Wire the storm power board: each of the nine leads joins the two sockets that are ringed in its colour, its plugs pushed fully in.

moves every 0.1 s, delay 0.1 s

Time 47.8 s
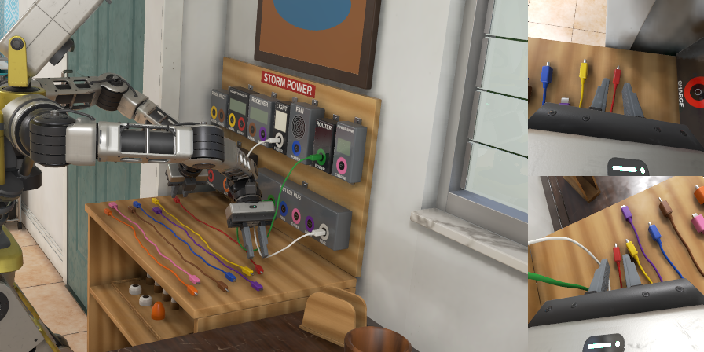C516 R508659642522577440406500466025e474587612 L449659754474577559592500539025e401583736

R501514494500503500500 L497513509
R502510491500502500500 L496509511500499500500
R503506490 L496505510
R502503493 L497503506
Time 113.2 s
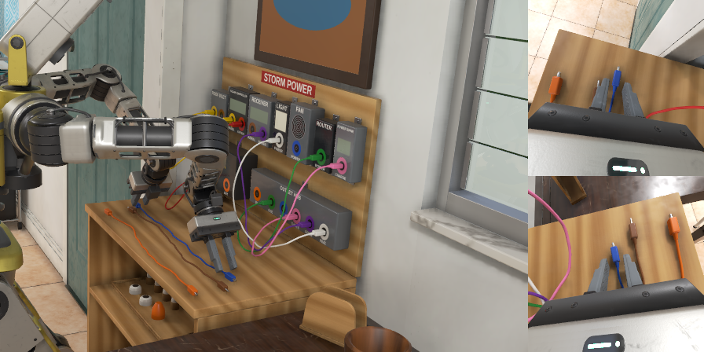C516 R491662627536577446417500445026e477579597 L422662738466576555585500553025e394578743

R505506491 L495505509
R503502494 L496503505
hold
hold
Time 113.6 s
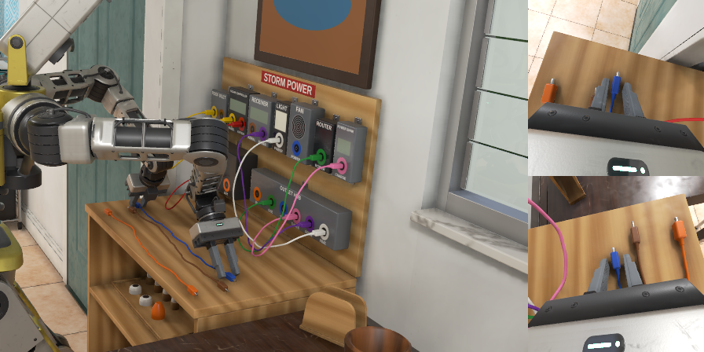C516 R492664625536577447417500444026e477580595 L420664741466577554585500553025e392579745

R501501499500500500473 L500501500500500500475
hold
hold
L499501500
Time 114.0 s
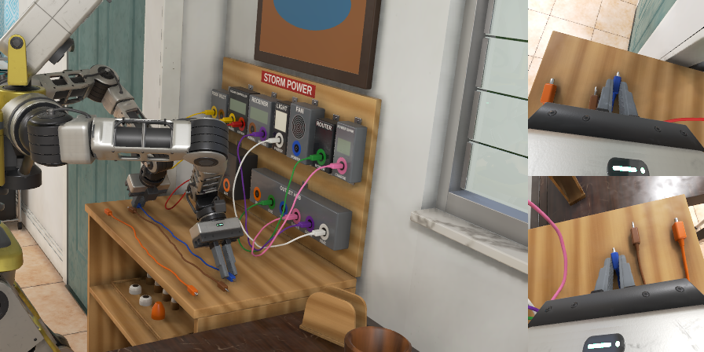C516 R492664624536577447417500444012e477580595 L421664741467577555585500553012e392579745

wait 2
R499498502 L501497498
R498494505 L502493494
R495486509500498500500 L505488488500502500500
R493481510500496500500 L507486483500505499500
R493478510500492500500 L508488476499510496500
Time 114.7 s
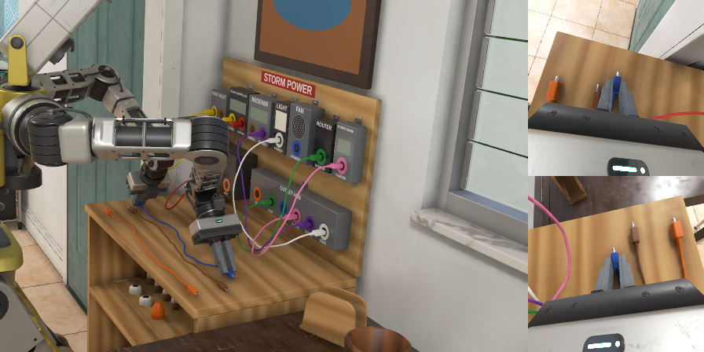C516 R491661626536577447418500443012e477579595 L422661738467577555586500552012e393577744

R494477509500489500500 L508492469498514495500
R494475508500487500500 L508494465498516494500
R494475507500486500500 L508494464498517494500
R494476508500485500500 L508494464498517494500e512492486
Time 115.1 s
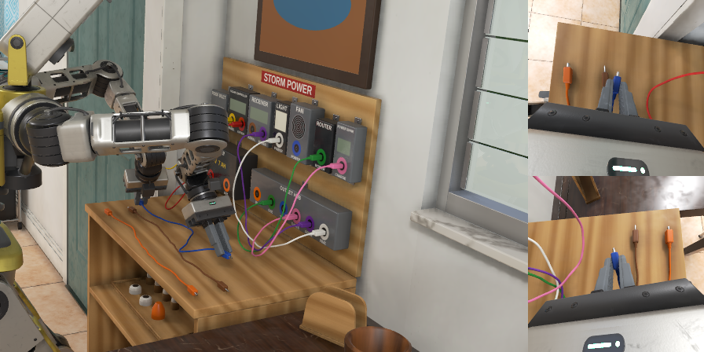C516 R488651630544577453427500432012e476572595 L425657726483580558593495535012e396574741

R496476509500485500500e496481496 L508494464498517494500
R499476510500486500500 L512494465498517493500
R503477512500486500500 L516494466498517493500
R507479514500486500500 L521494468498518494500
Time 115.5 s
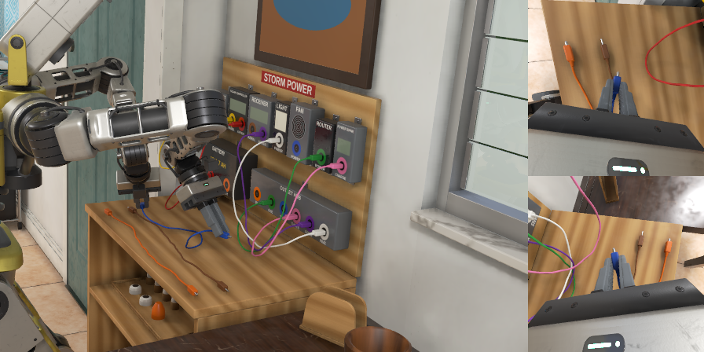C516 R487641634553577464444500417012e475564592 L430654711506582558598486511012e401571735

R509479516500486500500 L524494469498518494500
R509478516500485500500 L525493469498518493500
R508478516500485500500 L525493468498518493500
R508479515500486500500 L525493468498518494500
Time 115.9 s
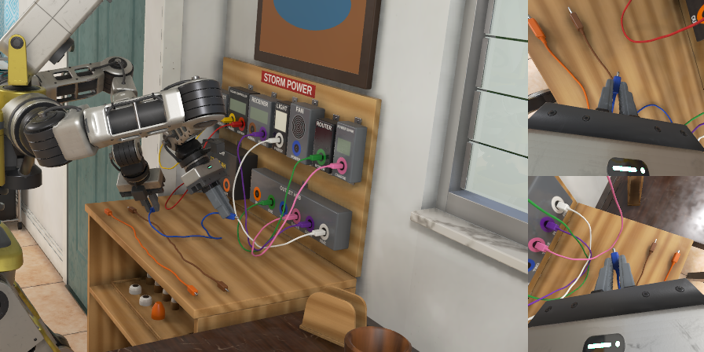C516 R490631640559577476463500407012e473559590 L439652697528581551596477485012e406570728

R509479516500486500500 L526493468498517494500
R509479516500485500500 L526492469498517493500
R509479516500485500500 L527492471498518493500
R510479516500486500500 L530493475498518493500
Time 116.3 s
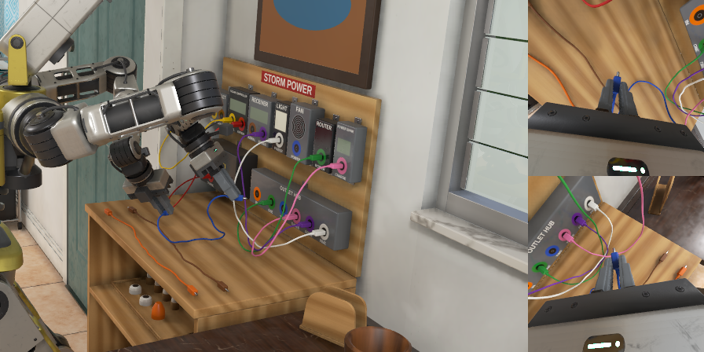C516 R493622647563577489483500401012e472555586 L451648684547579540587467462012e410569722

R512481517500486500500 L533494478498517493500
R514484517500486500500 L534494479498517493500
R515485518501485499500 L534493479498518494500
R516485518501485500500 L534493479498518494500e500497499
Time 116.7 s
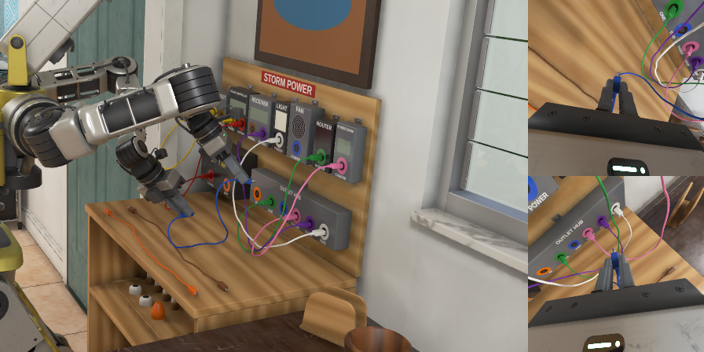C516 R498614654564577503505500400012e471553583 L465645674563574524570458442012e411568720

R516484517500486500500e497495496 L535493481497517494500
R515484517500486500500e498496498 L536494487498515494500
R514485518500485500500 L538495496498512495500
R515486518500485500500 L542498509499507497500
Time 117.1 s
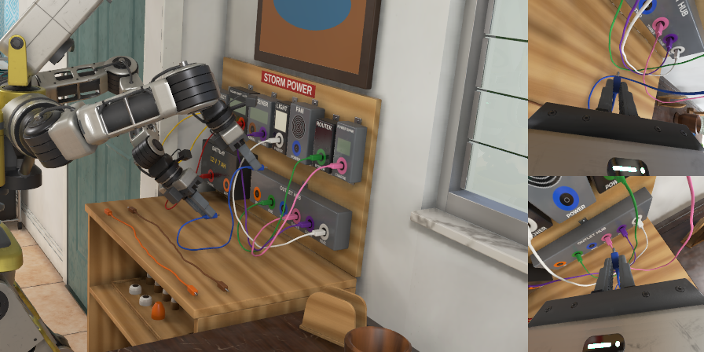C516 R504607662562577517526500403012e470552582 L480642666573568505550452428012e411568719

R516485517500486500500 L545499521
R516486517500487500500 L546499526
R517488517500489499500 L546500526
R517493514500493499500 L540500523
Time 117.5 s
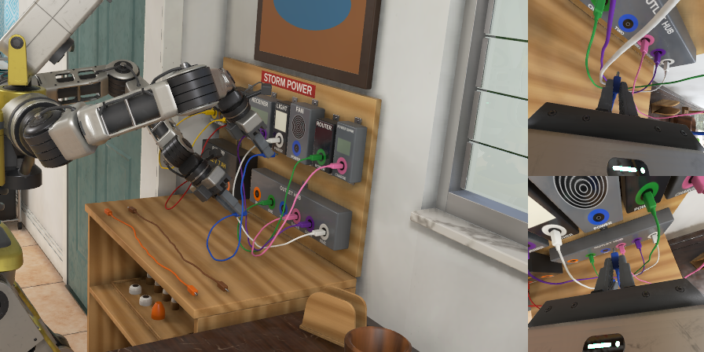C516 R511601670557577529545500411012e470553582 L498642674575567500545450426012e412571719

R515497511500497500500 L532499519e506504487
R510499507 L520499512e504502490
R506500503 L510499505
L503501502500500500500
